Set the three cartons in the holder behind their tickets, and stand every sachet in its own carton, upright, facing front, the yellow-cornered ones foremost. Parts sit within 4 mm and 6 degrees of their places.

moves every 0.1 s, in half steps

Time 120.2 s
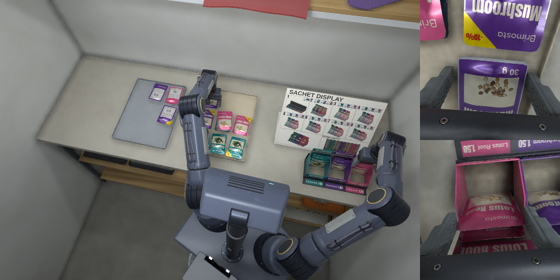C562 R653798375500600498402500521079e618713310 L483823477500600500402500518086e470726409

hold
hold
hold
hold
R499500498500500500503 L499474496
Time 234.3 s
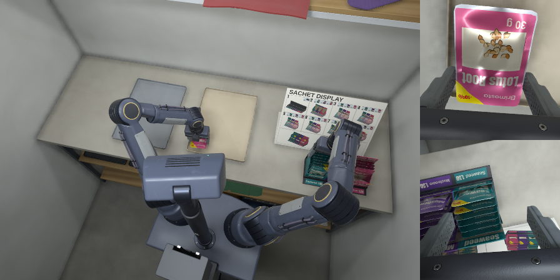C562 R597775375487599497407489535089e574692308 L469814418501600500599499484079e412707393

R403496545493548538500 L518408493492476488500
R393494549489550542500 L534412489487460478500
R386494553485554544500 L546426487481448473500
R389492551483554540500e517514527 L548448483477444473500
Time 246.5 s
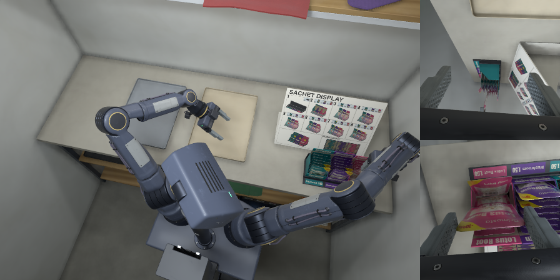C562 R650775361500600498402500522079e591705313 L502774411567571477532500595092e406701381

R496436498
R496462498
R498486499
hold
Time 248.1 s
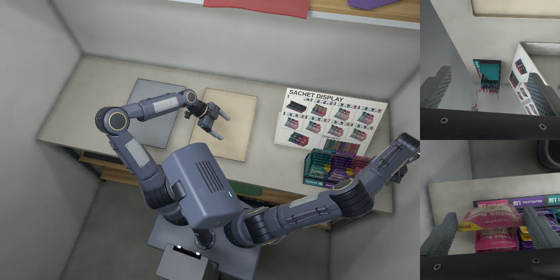C562 R648777350495598479402500522079e590704314 L502774411567571477532500595092e406701381

R501506514
R502496517
R501490519
R502488522
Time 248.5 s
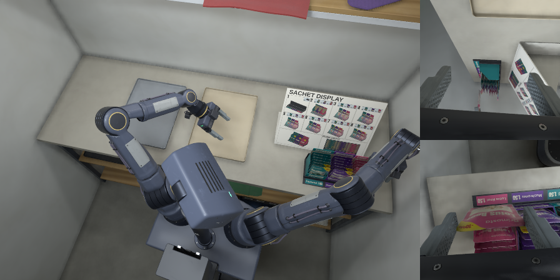C562 R649776355495598479402500522079e592706317 L502774411567571477532500595092e406701381

R503488524
R504488522
R504488522
R502490522
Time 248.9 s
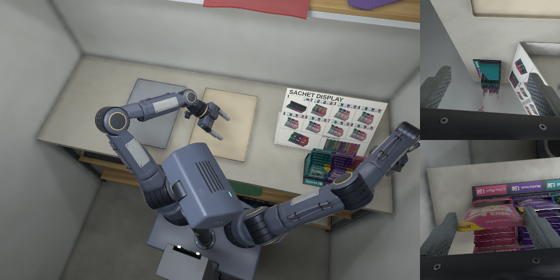C562 R650774360495598479402500522079e593709321 L502774411567571477532500595092e406701381

R501494519
R502496517
R502498513
R500498509
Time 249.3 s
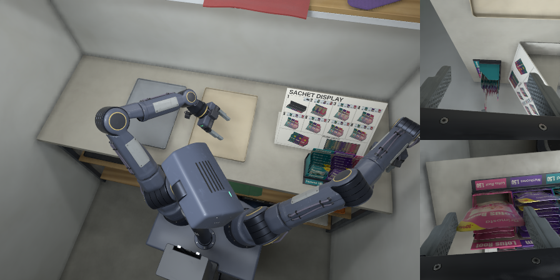C562 R651774363495598479402500522079e595711324 L502774411567571477532500595092e406701381

R499496506
R500498504
hold
R497498501
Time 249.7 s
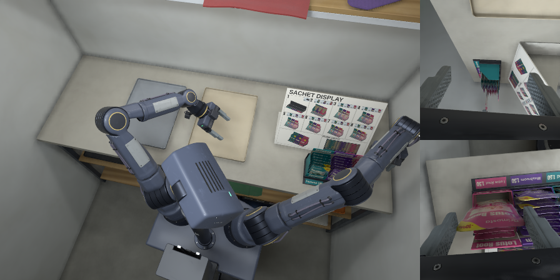C562 R651774364495598478402500522079e595712325 L502774411567571477532500595092e406701381

R497498501
hold
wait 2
R497496496500500500500
R497498496
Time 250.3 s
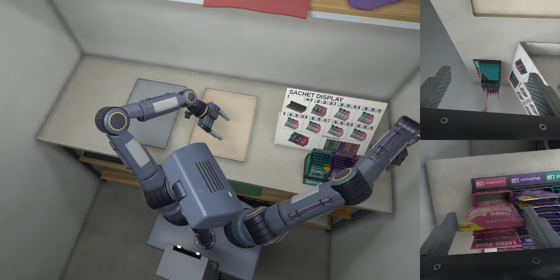C562 R651774364495597478402500522079e595712325 L502774411567571477532500595092e406701381

R498500495
R497504494
R497508494
R497514494
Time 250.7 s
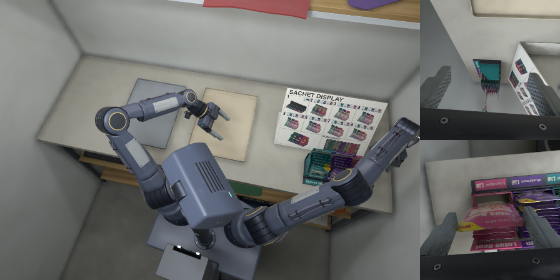C562 R651775363495597478402500522079e595711324 L502774411567571477532500595092e406701381

R498520492501500503509
R498530490e513510493
R498540490501500503500e514512491
R498544492503500504500
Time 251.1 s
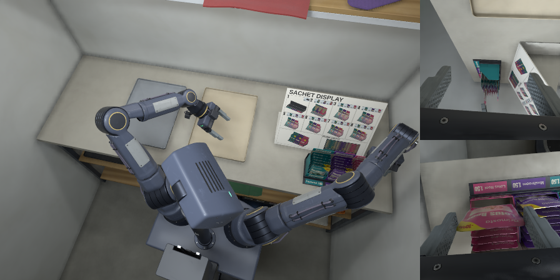C562 R651783362493597478402498522079e597713323 L502774411567571477532500595092e406701381

R497544494502500505500
R498546495
R500546496
R499538497500500500500
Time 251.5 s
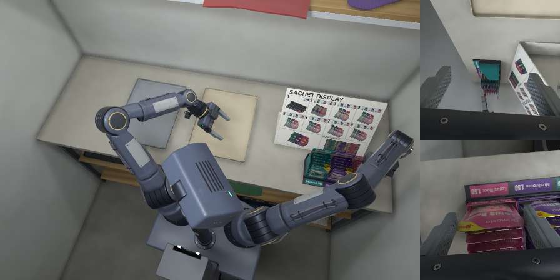C562 R651793361491597479403495522080e599716323 L502774411567571477532500595092e406701381

R498530499
R496522500499498497500
R495516502497500494500
R495510502497500494500
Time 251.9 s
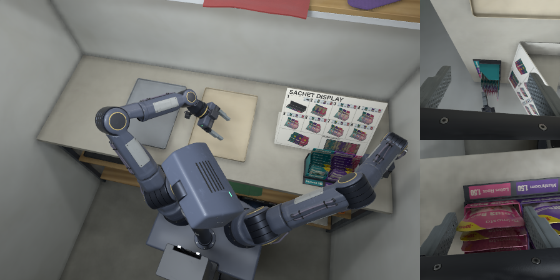C562 R650798362493597477402498522080e600717324 L502774411567571477532500595092e406701381

R497506501497500496500
R498502499499500497500
hold
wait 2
R499500497500500500510
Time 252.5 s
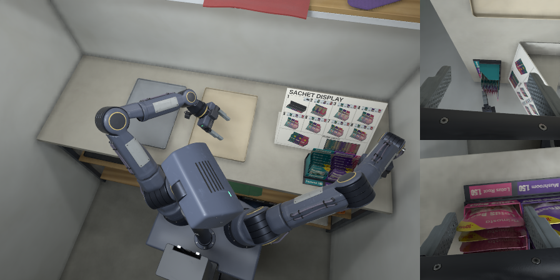C562 R650798362495597476402500522080e599717324 L502774411567571477532500595092e406701381

R499500497500500500503
hold
R498498499
R498486499
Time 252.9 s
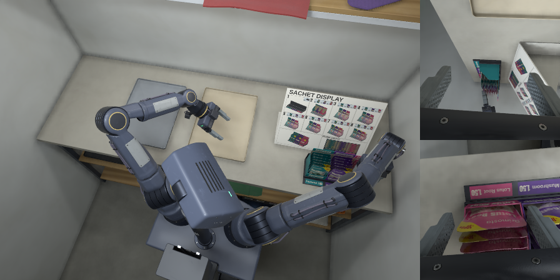C562 R650799361495597476402500522082e599717324 L502774411567571477532500595092e406701381

R498468499
R496450498
R496434500
R485416503
